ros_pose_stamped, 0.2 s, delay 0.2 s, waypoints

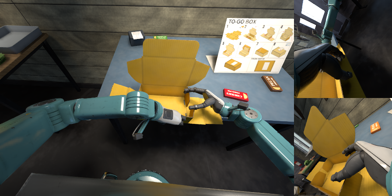R 472 -164 897, -6 99 -13, 99 5 -9, 84, tips 15 -3 124, 21 96 126, 4 97 125. L 370 -75 862, 31 -8 -95, 3 100 -8, 55, tips 15 -12 125, 21 -82 125, 4 -81 125. Base. Head 4 54. Camera 150 6 1325, 59 4 -81, 7 -100 0
right_pose: {position: {x: 0.4715, y: -0.1640, z: 0.8974}, orientation: {x: -0.536, y: -0.525, z: -0.431, w: 0.501}}
right_gripper: {position: 0.0842}
right_thumb: {thumb_x: 0.0155, thumb_y: -0.0027, thumb_z: 0.1243}
right_index: {index_x: 0.0208, index_y: 0.0957, index_z: 0.1256}
right_middle: {middle_x: 0.0040, middle_y: 0.0973, middle_z: 0.1253}
left_pose: {position: {x: 0.3701, y: -0.0750, z: 0.8617}, orientation: {x: 0.007, y: 0.987, z: -0.042, w: 0.157}}
left_gripper: {position: 0.0551}
left_thumb: {thumb_x: 0.0148, thumb_y: -0.0116, thumb_z: 0.1245}
left_index: {index_x: 0.0209, index_y: -0.0824, index_z: 0.1252}
left_middle: {middle_x: 0.0043, middle_y: -0.0810, middle_z: 0.1250}
base: {forward: 0.0000, left: 0.0000, turn_left: 0.000}
head: {pan: 0.070, tilt: 0.942}

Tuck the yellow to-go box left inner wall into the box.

right_pose: {position: {x: 0.4654, y: -0.1625, z: 0.8814}, orientation: {x: -0.517, y: -0.544, z: -0.468, w: 0.467}}
right_gripper: {position: 0.0851}
right_thumb: {thumb_x: 0.0155, thumb_y: -0.0030, thumb_z: 0.1243}
right_index: {index_x: 0.0207, index_y: 0.0959, index_z: 0.1259}
right_middle: {middle_x: -0.0023, middle_y: 0.0985, middle_z: 0.1247}
left_pose: {position: {x: 0.3761, y: -0.0745, z: 0.8617}, orientation: {x: 0.006, y: 0.987, z: -0.042, w: 0.154}}
left_gripper: {position: 0.0560}
left_thumb: {thumb_x: 0.0148, thumb_y: -0.0109, thumb_z: 0.1248}
left_index: {index_x: 0.0209, index_y: -0.0829, index_z: 0.1253}
left_middle: {middle_x: 0.0033, middle_y: -0.0842, middle_z: 0.1249}
base: {forward: 0.0006, left: 0.0001, turn_left: 0.000}
head: {pan: 0.072, tilt: 0.942}
